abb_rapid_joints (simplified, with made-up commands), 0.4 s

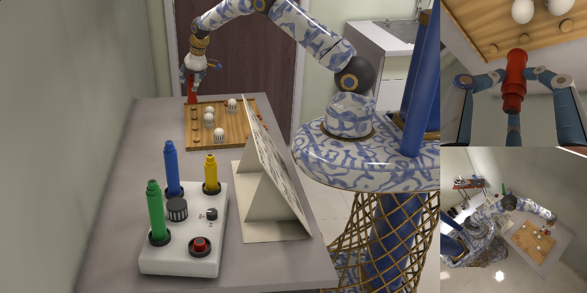R joints 36 51 -13 70 12 44 -92, 530 -451 954, 19 -21 -96, 75 66 1, 29, tips 0 -20 145, 20 12 146, -20 12 145. Torso joints 577. Base. Camera 494 1039 1552, -4 -86 -51, -100 6 -3
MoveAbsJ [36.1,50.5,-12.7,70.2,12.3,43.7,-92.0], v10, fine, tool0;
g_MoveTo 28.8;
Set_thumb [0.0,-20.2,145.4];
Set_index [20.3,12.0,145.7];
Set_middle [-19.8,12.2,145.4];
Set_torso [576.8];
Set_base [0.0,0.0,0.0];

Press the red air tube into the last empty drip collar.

MoveAbsJ [25.0,38.0,-14.8,88.8,9.1,38.4,-83.8], v300, fine, tool0;
g_MoveTo 13.9;
Set_thumb [0.0,8.0,128.0];
Set_index [-15.0,-8.8,118.4];
Set_middle [14.9,-8.6,118.6];
Set_base [0.0,-0.1,0.0];
